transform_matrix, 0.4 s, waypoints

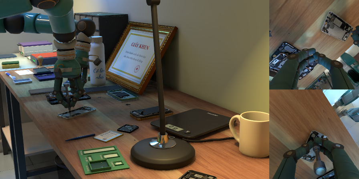R 499 -98 52, 1 0 -100, -80 60 0, 3, tips 0 -9 145, 12 9 146, -12 13 145. L 562 48 56, -29 -12 -95, -70 -65 29, 0, tips 0 6 145, 12 -4 146, -12 -3 146. Base. Camera 172 -1256 391, 43 87 -25, 90 -45 -2
right matrix: -0.602 -0.799 0.005 0.499 -0.799 0.602 0.001 -0.098 -0.004 -0.004 -1.000 0.052; gripper: 0.003; thumb: 0.000 -0.009 0.145; index: 0.012 0.009 0.146; middle: -0.012 0.013 0.145
left matrix: 0.656 -0.699 -0.286 0.562 -0.747 -0.654 -0.116 0.048 -0.106 0.290 -0.951 0.056; gripper: 0.000; thumb: 0.000 0.006 0.145; index: 0.012 -0.004 0.146; middle: -0.012 -0.003 0.146
base: 0.000 0.000 0.000

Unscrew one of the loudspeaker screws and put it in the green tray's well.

right matrix: 0.254 -0.967 0.006 0.502 -0.967 -0.254 -0.001 -0.096 0.003 -0.005 -1.000 0.052; gripper: 0.000; thumb: 0.000 0.011 0.134; index: 0.012 -0.001 0.142; middle: -0.012 -0.009 0.135
left matrix: 0.656 -0.699 -0.286 0.562 -0.747 -0.654 -0.116 0.049 -0.106 0.290 -0.951 0.056; thumb: 0.000 0.004 0.144; index: 0.012 -0.002 0.145; middle: -0.012 -0.002 0.146
